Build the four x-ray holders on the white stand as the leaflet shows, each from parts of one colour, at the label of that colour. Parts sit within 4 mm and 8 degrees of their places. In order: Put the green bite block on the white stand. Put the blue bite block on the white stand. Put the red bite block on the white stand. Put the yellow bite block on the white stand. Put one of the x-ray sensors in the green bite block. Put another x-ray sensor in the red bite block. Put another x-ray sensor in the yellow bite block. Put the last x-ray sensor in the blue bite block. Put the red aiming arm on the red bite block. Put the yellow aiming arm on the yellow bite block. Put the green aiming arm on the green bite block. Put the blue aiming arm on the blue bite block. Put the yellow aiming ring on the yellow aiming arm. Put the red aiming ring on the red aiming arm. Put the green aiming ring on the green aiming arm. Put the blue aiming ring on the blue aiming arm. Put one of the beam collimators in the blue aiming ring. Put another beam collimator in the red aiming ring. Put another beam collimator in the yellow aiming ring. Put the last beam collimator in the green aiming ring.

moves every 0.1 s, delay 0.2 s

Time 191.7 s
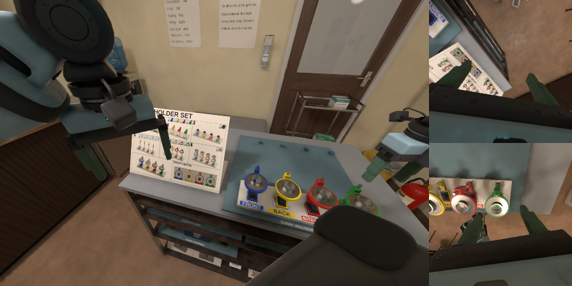C535 R611577313500600500600500500075e641529243 L461553303500600500410500456110e405532261

hold
hold
hold
hold
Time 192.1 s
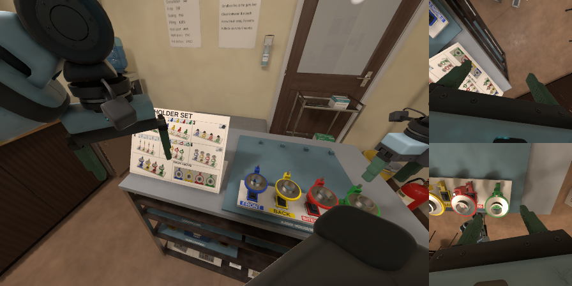C535 R611577313500600500600500500075e641529242 L461553303500600500410500456110e405532261

hold
hold
hold
